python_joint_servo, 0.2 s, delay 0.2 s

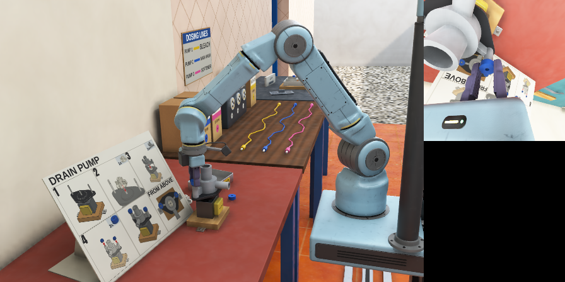R joints -36 29 -15 104 -5 56 -40, 505 212 152, 0 0 -100, -67 74 0, 23. Torso joints 545. Base. Camera 51 1283 643, 33 -89 -30, -94 -33 -5
arm.servo_j([-0.637, 0.509, -0.261, 1.814, -0.089, 0.976, -0.705])
arm.gripper.move(0.023)
torso.move(0.545)
base.move(0.000, 0.000, 0.000)

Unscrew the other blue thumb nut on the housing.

arm.servo_j([-0.448, 0.476, -0.019, 1.841, -0.245, 0.951, -1.469])
arm.gripper.move(0.000)
torso.move(0.546)
